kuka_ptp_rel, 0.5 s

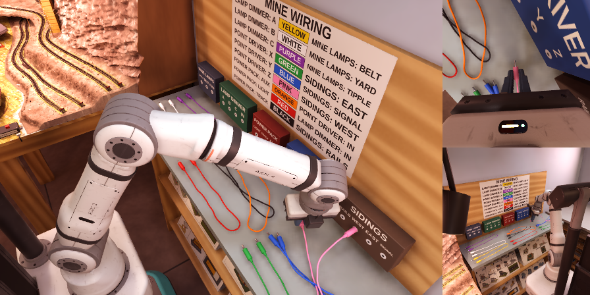R joints 32 24 93 16 65 -101, 547 -232 33, 11 23 -97, 88 -47 -1, 11. Torso joints 311. Camera 150 -527 727, 36 62 -69, 86 -52 -2

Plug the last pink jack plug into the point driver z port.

PTP_REL {A1 -0.03, A2 -5.71, A3 -1.68, A4 -0.68, A5 2.98, A6 16.73}
GRIP(0.0)
